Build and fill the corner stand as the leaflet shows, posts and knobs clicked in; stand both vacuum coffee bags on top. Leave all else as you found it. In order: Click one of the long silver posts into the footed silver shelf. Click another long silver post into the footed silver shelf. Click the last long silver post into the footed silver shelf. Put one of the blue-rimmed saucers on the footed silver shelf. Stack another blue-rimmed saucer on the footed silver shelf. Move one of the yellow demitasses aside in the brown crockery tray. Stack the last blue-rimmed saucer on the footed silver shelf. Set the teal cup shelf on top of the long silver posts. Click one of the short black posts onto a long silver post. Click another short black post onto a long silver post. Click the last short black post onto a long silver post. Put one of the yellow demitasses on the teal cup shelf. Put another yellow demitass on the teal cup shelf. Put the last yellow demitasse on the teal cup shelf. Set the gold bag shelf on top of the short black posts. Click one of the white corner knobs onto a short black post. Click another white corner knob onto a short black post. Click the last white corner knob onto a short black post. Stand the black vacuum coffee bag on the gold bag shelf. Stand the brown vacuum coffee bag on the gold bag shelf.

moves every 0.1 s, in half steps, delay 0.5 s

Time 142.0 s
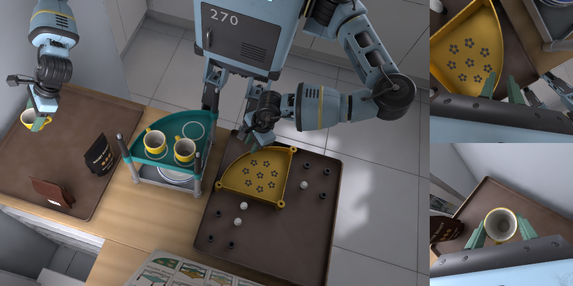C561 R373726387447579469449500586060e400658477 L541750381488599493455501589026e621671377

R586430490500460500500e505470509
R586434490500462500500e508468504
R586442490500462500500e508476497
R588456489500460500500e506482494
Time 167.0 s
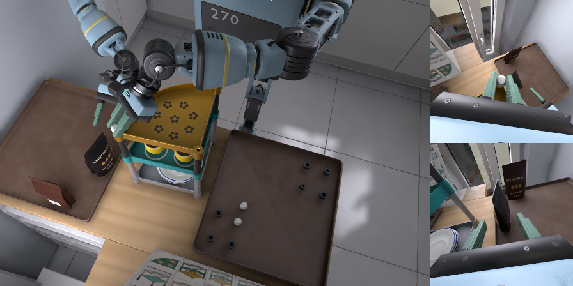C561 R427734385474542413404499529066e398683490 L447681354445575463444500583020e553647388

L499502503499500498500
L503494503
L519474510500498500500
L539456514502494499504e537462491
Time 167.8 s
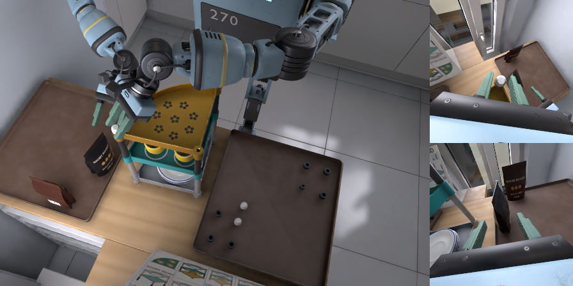C561 R426733385474542413404499529066e397683490 L447680354447577464444500583034e552647388

L605502468509462495500e567484486
L607504467511462494500e566486489
L608506469511462494500e564490489
L608504469509462497500e565490491
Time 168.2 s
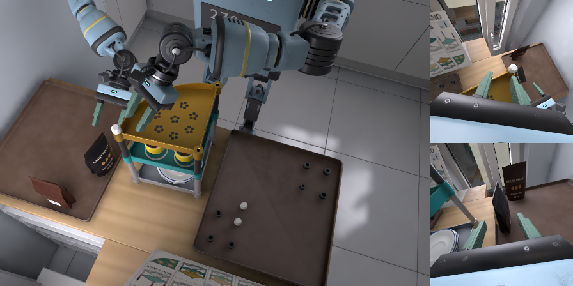C561 R426734385474542413404499529066e397683490 L463672355453578460433498575038e563638385

L606512470509462497500e564496494
L605524473509464495500e559504493
L592548477509468495500e552514492
L577574478509472495500e545526488
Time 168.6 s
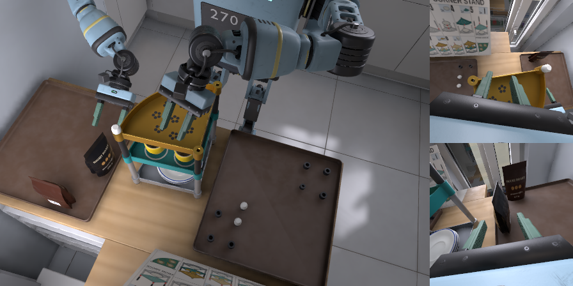C561 R426734385474542413404499529066e397683490 L486673348467583454415496553038e578635381

L560594483505478496500e533536486
L543602489504484499500e523542487
L533608492504486499500e514546486
L529608492504488499500e510548486
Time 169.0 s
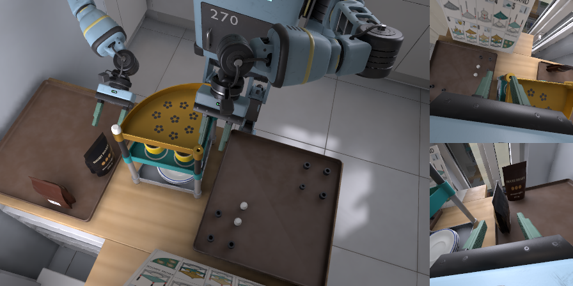C561 R426733385474542413404499529066e397683490 L508676342482586453404496529038e592634380

L528612494504490499500e508550487
L529606492502490499500
L529604492502488499500
L530608494504488499500
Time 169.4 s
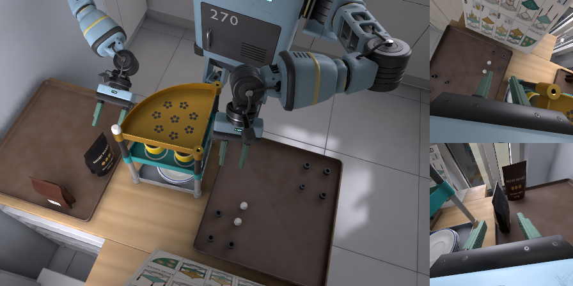C561 R426733385474542413404499529066e397683490 L520696339491589454401497513038e600641377

L530608494503490497500e498550494
L527602492501490497500e496546495
L523588494502490499500e497544497
L520572497502492499500e497538499
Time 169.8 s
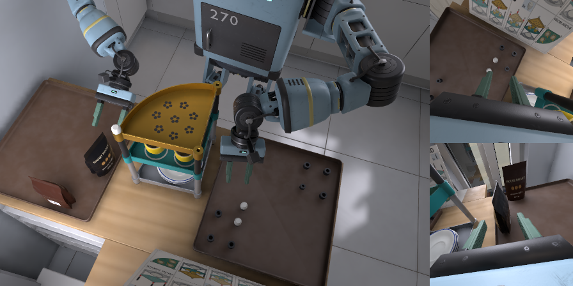C561 R426733385474542413404499529066e397683490 L526719337496589456400498505038e602651374

L509536497
hold
hold
hold
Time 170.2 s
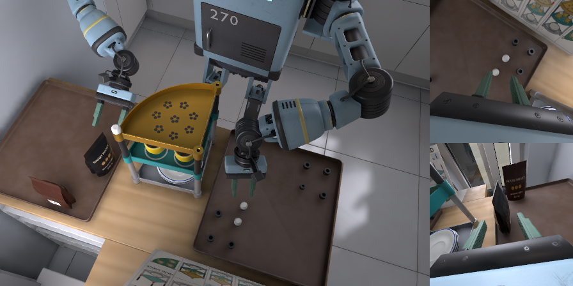C561 R426734385474542413404499529066e397683490 L532742335501590457400500496038e602662373

hold
hold
hold
hold
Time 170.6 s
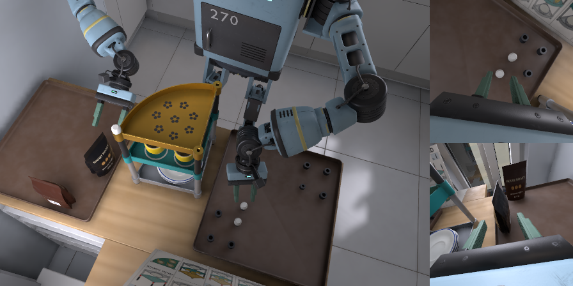C561 R426734385474542413404499529066e397683490 L534749335503591458400500494038e601668373

hold
L503500501
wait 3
L502520495
L505540490
L505548485
L502540482
L500524489
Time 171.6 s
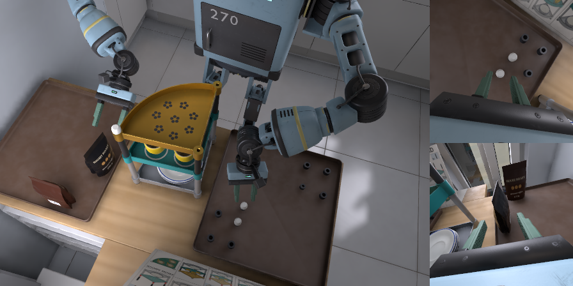C561 R426734385474542413404499529066e397683490 L534749335503591458400500494038e602667373

hold
hold
L500500500500500500462
hold
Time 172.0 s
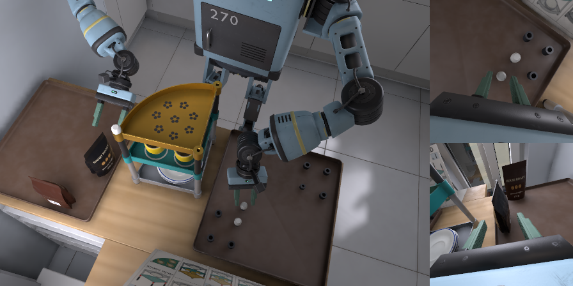C561 R426734385474542413404499529066e397683490 L535755333503591458400500493038e601672373

hold
hold
hold
hold
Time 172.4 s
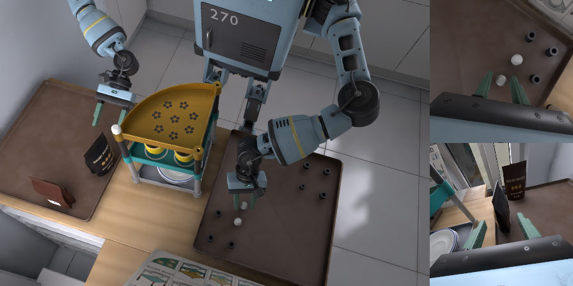C561 R426734385474542413404499529066e397683490 L535758332503591458400500493038e600674373

L502478499
L502454499e508468499
L499430498e513454500
L496420501e511454500
L483410506502504499500e504452501
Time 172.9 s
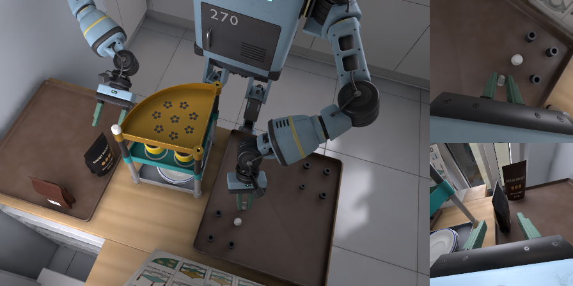C561 R426734385474542413404499529066e397683490 L535759332503591458400500493021e600674373

L471402508500506500500e494450502
L464400511500506500500e487450505
L464400511500506500500e482452504
L461402510500506500500e481452505
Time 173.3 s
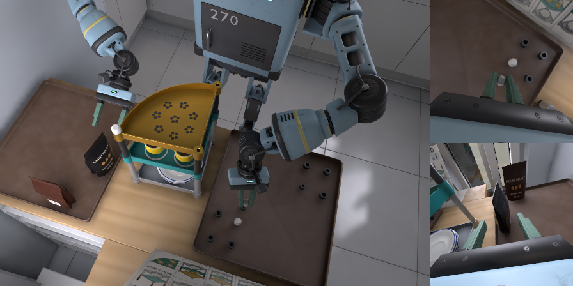C561 R426734385474542413404499529066e397683490 L535748331502591458400500494021e602668373

L464404511502506499500e479456506
L463400509500506500500e478454510
L463400509500508500500e474454511
L464404511499508498500e472456512
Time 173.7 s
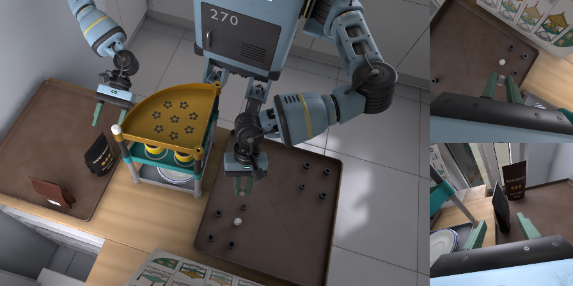C561 R426734385474542413404499529066e397683490 L529727333501591458400500498021e602657373

L464404511500506500500e469458513
L461400510500506500500e468458516
L459402511500508500500e464458517
L450416514500510500500e454466519
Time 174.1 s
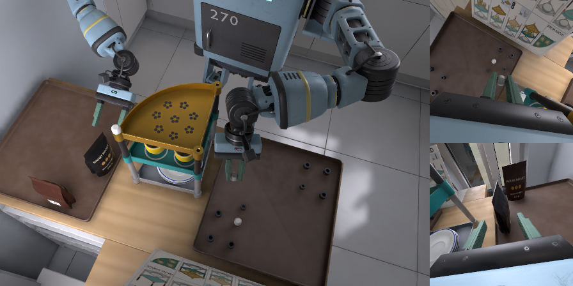C561 R426733385474542413404499529066e397683490 L521705336498591458400500503021e597647375

L440430516498512501500e445472520
L438466516498512501500
L446508515500510500500
L467512508500506500500
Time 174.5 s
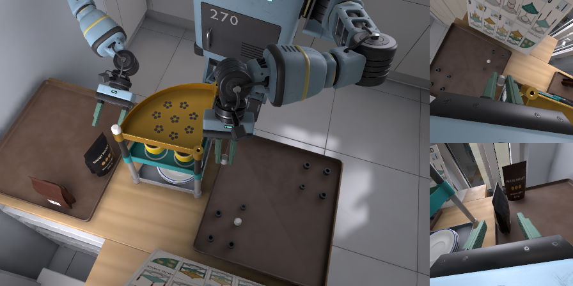C561 R426734385474542413404499529066e397683490 L513684338497591458400500508021e591638378

hold
hold
hold
hold
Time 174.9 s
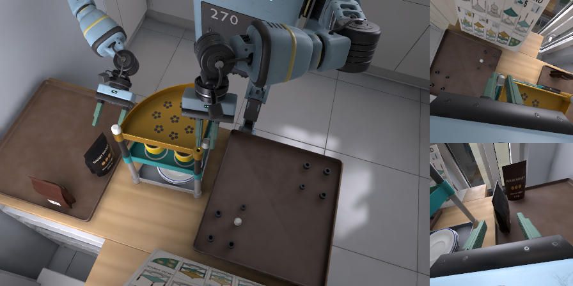C561 R426734385474542413404499529066e398683490 L501674342493591459401500516021e580632382

L500502500
hold
hold
hold
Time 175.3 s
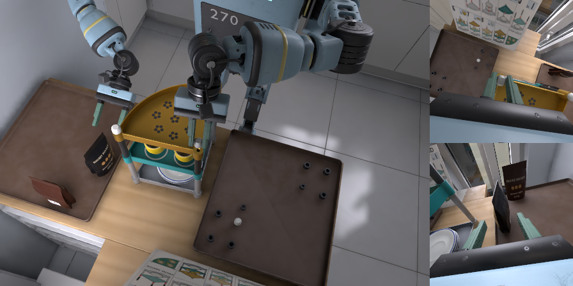C561 R426734385474542413404499529066e397683490 L498674342492591459402500518021e577633382

L499506498
L499512496
L499520496
L499524498
L500526500500502500500
L500526500
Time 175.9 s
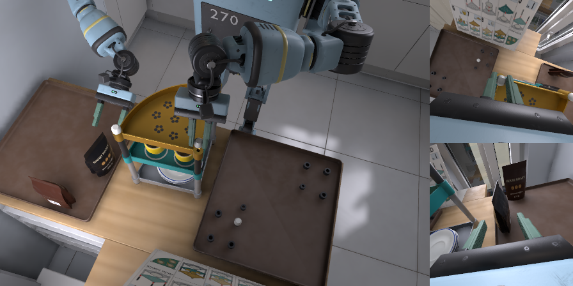C561 R426734385474542413404499529066e397683490 L498675342492591459402500518021e577634382

L500528500
L500532500
L499534498
hold
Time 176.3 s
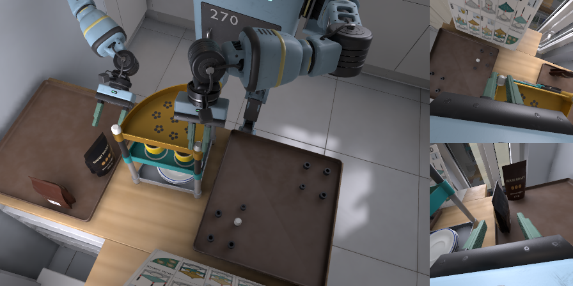C561 R426734385474542413404499529066e397683490 L498678342492591459402500518021e577635381

hold
hold
L500514500
L500504500503500497514e496494501
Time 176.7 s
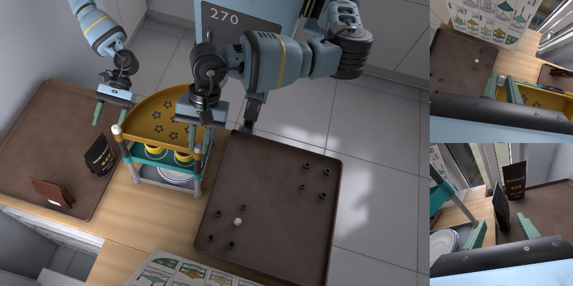C561 R426734385474542413404499529066e398683490 L498681342491590457402499519021e578637381

L499502498e497492503
hold
L501492502
L501494504
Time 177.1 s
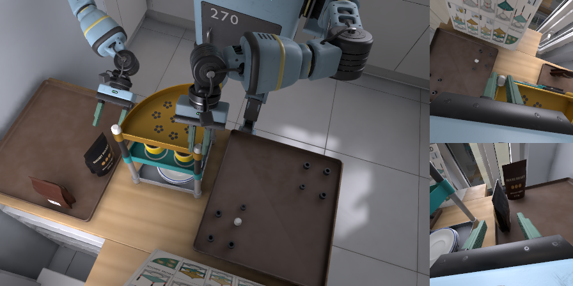C561 R427734385474542413404499529066e398683490 L498681342491590457402499519021e578637380

L507474512
L516450520500498500504
L546450522500490500500
L576472515500484500500
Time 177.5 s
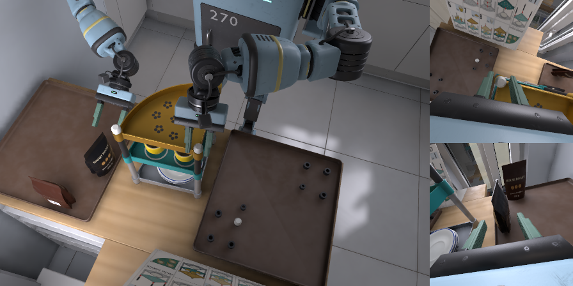C561 R426734385474542413404499529066e397683490 L498682341492590458402500519035e578636380

L588508502503482501500e576494494
L583542489503484501500
L558576477502488499500
L530594472499492498500
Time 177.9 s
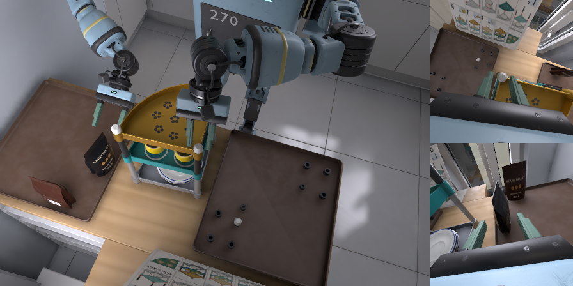C561 R426734385474542413404499529066e397683490 L500676344492590458402500518038e579633381

L517604470499494498500
L514604469500496500500e505546485
L516604469500496500500e504544488
L514600469500496500500e502546487
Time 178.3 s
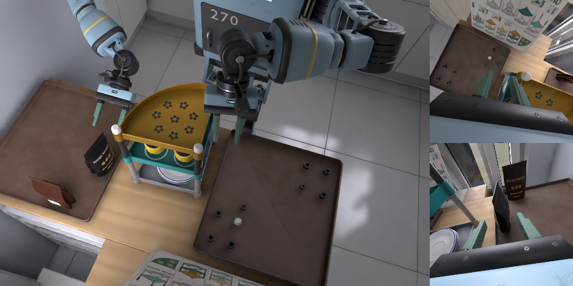C561 R427734385474542413404499529066e397683490 L517676345497591458400499507039e594632380

L515604471500496500500e499552485
L514602469500496500500e498552488
L514598469500494500500e495552493
L515602471e492556495
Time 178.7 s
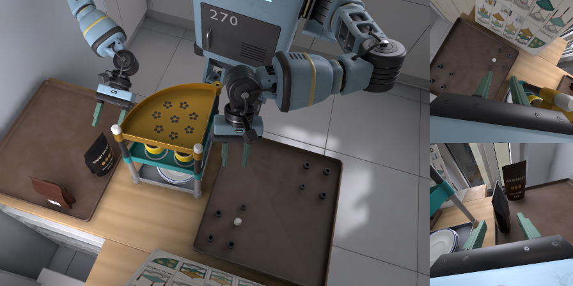C561 R426734385474542413404499529066e397683490 L522697339500591458400500502039e598642376

L514602469500496500500e492556495
L514600469500496500500e488554496
L513586476500496500500e489548498
L510560480e492534501
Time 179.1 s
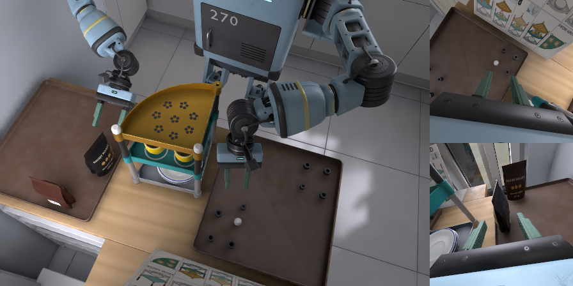C561 R426734385474542413404499529066e397683490 L525719332501591458400500498039e598652374

L505534490
L501512497
hold
hold
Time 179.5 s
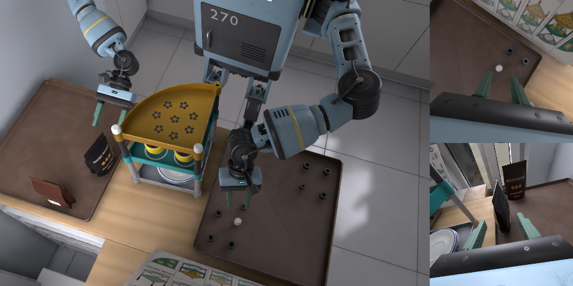C561 R426734385474542413404499529066e397683490 L528741325503591458400501494039e595665373

hold
hold
hold
L499520492498498501500
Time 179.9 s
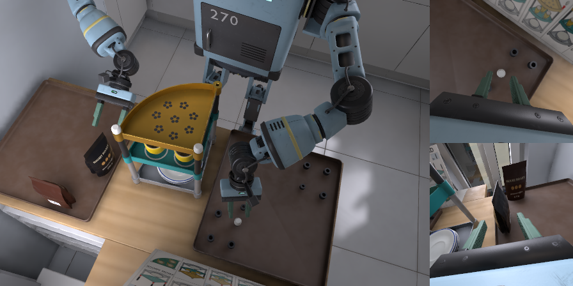C561 R426734385474542413404499529066e397683490 L529749323503591458400500493039e594669373

L501538485
L502546482
L502538482501500502500
L500524489
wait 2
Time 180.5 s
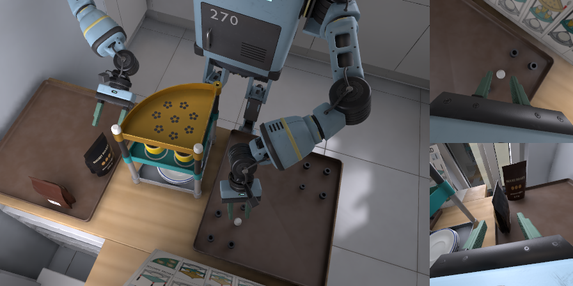C561 R426734385474542413404499529066e397683490 L529752322503590458400500493039e593670373

L500500500500500500462
hold
hold
hold
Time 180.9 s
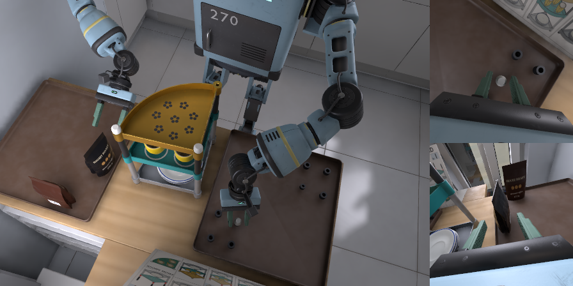C561 R426734385474542413404499529066e397683490 L530759319503591458400499492039e591676373

hold
hold
L499478504499502498500
L497452510499504498500e511466496
L489428523500512500500e520450497
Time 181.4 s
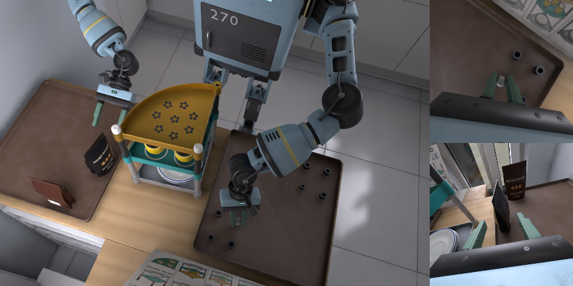C561 R426734385474542413404499529066e397683490 L530759319503591458400499492021e591676373

L484418538502522499500e527446499
L479408548500528500500e532442501
L477406553502530499500e530444502
L477404553502530499500e527444505
L477402553502530499500e524446508
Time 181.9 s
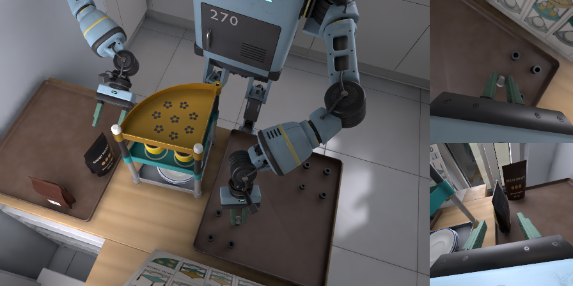C561 R426734385474542413404499529066e397683490 L529754319503590457400500494021e592673373

L475400554500530500500e519446510
L477404553500530500500e517450511
L475404554502530499500e513452512
L477400553502530499500e509454514
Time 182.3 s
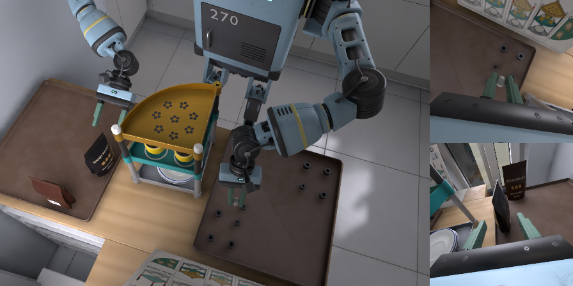C561 R426734385474542413404499529066e397683490 L525735329494590458401500513021e599661373

L477402553500530500500e507454514
L476404556500532500500e505456513
L476408562502532499500e501460515
L478412570502534499500e501462515
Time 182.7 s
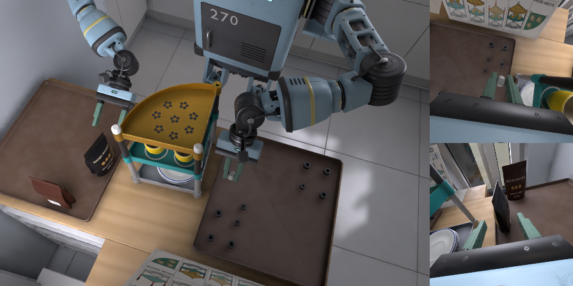C561 R426734385474542413404499529066e397683490 L520714341485590460406500535021e603649375

L479428584500536500500e504466516
L484454597502536499500e502478510
L488466608500536500500e503480509
L493490611502536499500e500486506
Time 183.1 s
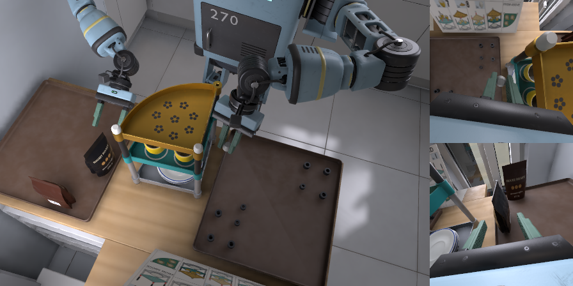C561 R426734385474542413404499529066e397683490 L515693352476590464417500556021e605639378

L495498598500532500500
L498498575500524500500
L499502543502512499500
hold
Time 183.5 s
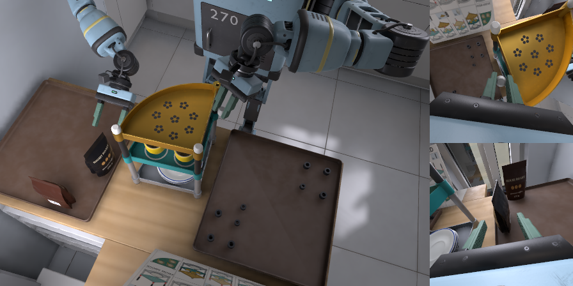C561 R426734385474542413404499529066e397683490 L511677370468590471434501575021e606632381

hold
hold
hold
hold
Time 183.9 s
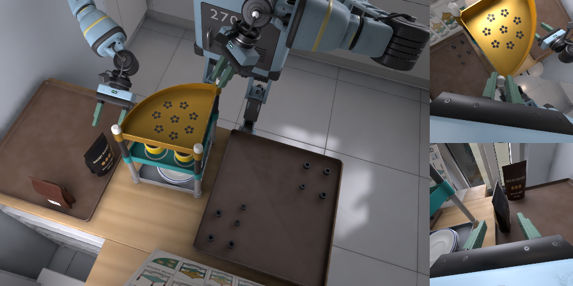C561 R426734385474542413404499529066e397683490 L510675391463590479453501588021e605630382

hold
hold
hold
L499500498
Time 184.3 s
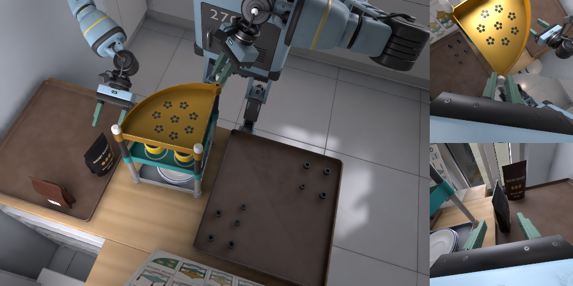C561 R426734385474542413404499529066e397683490 L510675393462591480454501589021e605630382

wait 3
L494500500
L489502500500502500500
L491512499
L497520499
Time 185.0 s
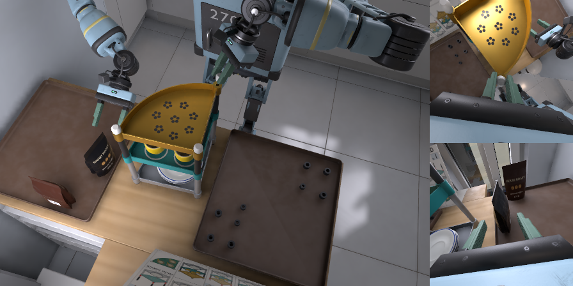C561 R426734385474542413404499529066e397683490 L510675392463591480454501589021e605630382

L500524500
L500524500
L500530500
L500524500
L500526500
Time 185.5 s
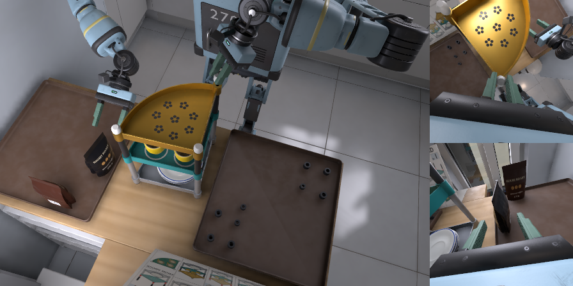C561 R426734385474542413404499529066e397683490 L509676392462591480455501589021e603630382

L499526498503500497500
hold
hold
L499512498501500497506
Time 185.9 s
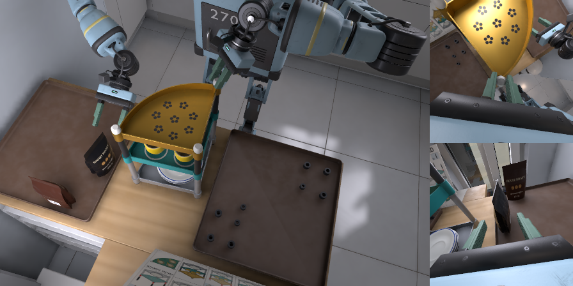C561 R426734385474542413404499529066e397683490 L509680392462590480455501589021e603632381

L500504500501500497514
L500502500
L500492500
hold
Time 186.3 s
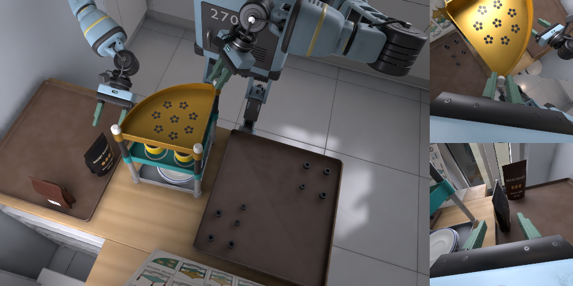C561 R427734385474542413404499529066e397683490 L509680392461590480455500589021e604633380

R499502498 L503494501
R496506478 L513472502500498500500e512482510
R491514458499500498500 L529446498500494500500e530472517
R489518451 L552448475500486500500e551484518
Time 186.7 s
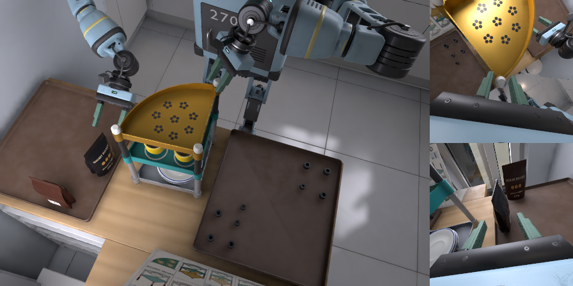C561 R426734385474542413404499529066e397683490 L509681392462590481455500589035e603633380

R487522452 L573470448502474499500e569502513
R487522452 L581502430502468499500e574518511
R485528454 L581530424502468499500e570532506
R486522454 L575546426498470501500e567538508
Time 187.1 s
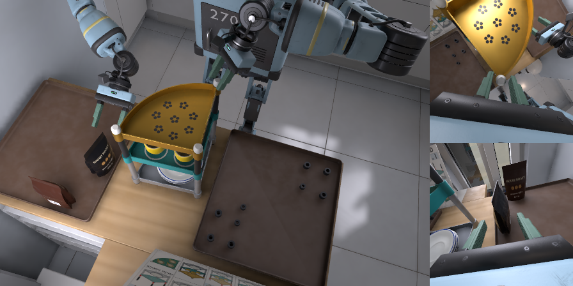C561 R426734383474542413404499529066e398683489 L510678392462590481454500589035e605631381

R488524462502500499496 L571562432499472498500e559544504
R494510477 L570564434499472498500e556544507
R498506494500500500496 L570568434500474500500e553546511
L570564434500474500500e552544513
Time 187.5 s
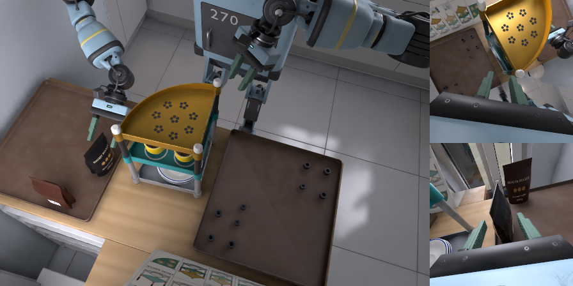C561 R423739373474542413404500529066e400685481 L524672383466591475440500580035e618631384

R500500500500500500496 L570566434500472500500e545542513
L570566434500472500500e539540514
R500500500500500500496 L568562435500474500500e535534515
L559554445500478500500
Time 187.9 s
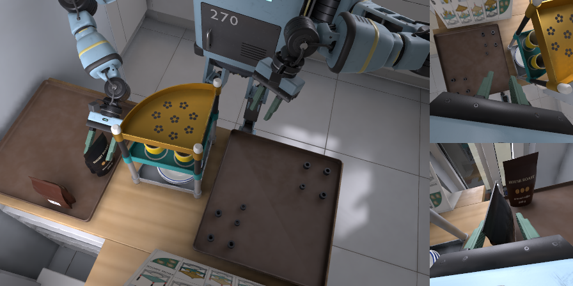C561 R421742365474542413404500529062e402688475 L539683368472591468425500566035e631640386

R500500500500500500496 L546544458499482498500
R498500501 L525524476
R500502500500500500496 L508508493
L500500500498500501500
